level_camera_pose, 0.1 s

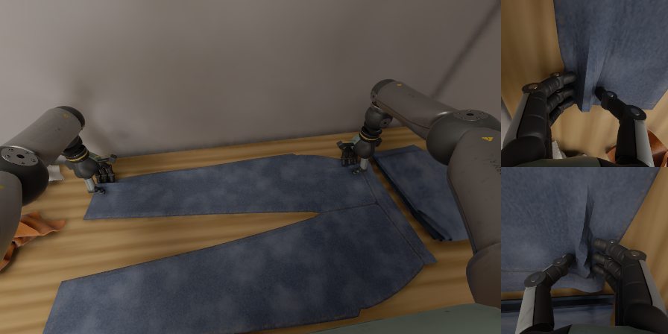R 393 643 567, 0 100 0, -15 0 99, 27, tips 0 -25 145, 23 21 147, 0 20 147, -23 19 147. L -528 644 478, 0 100 1, 15 1 -99, 30, tips 0 25 145, 23 -21 146, 0 -22 146, -23 -23 146. Base. Head -9 49. Camera 1443, 0 75 66, 100 0 0
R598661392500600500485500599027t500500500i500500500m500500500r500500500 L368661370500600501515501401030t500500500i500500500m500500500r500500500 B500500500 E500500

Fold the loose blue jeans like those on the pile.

R599661392500600500485500599008t500506500i500495500m500495500r500494500 L368662369500600500515500401023t500496500i500504500m500504500r500504500
